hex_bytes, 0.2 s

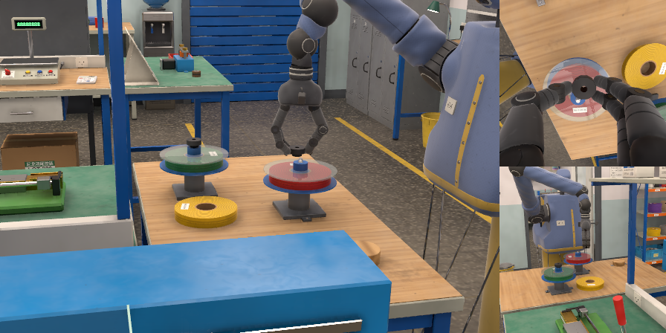R 132 475 1700, -1 100 -1, -100 -1 8, 34, tips 0 -29 176, 15 28 178, -15 27 178. Camera 676, 0 30 95, 100 -1 0

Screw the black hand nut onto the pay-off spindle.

65C7AD7D17FA8077A8DF7800800800800800800800800800
